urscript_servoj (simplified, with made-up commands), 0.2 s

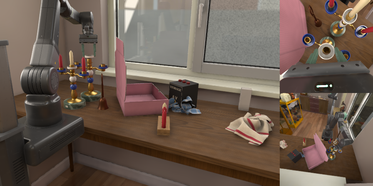R joints -23 39 63 -4 93 -14, 571 126 1147, -21 -16 -96, -60 80 0, 56. Torso joints 535. Base. Camera -624 -757 1373, 87 39 -31, 41 -91 2
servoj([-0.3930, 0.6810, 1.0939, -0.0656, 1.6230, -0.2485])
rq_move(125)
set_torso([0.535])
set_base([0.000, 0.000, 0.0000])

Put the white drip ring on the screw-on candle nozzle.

servoj([-0.3938, 0.6814, 1.1044, -0.0647, 1.6061, -0.2467])
rq_move(148)
